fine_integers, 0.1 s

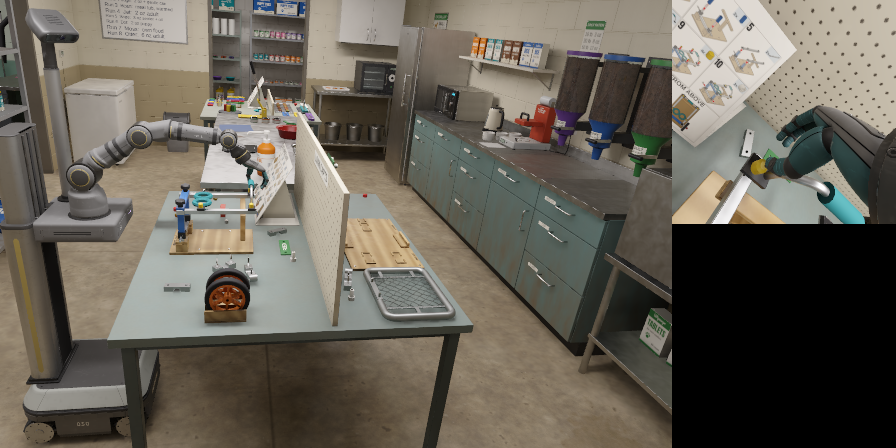R 690 -1 211, 1 -1 -100, 100 1 1, 27, tips 13 20 104, 18 59 105, 4 59 105. Base. Camera 649 -1850 831, 18 90 -38, 98 -17 8
69024,-85,21086,22057,22262,-7,2689,1293,1965,10398,1752,5919,10495,390,5909,10514,0,0,0

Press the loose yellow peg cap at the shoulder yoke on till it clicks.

69047,-86,20195,22067,22273,-41,2822,1302,1855,10399,1748,5913,10497,393,5916,10510,11,3,-5
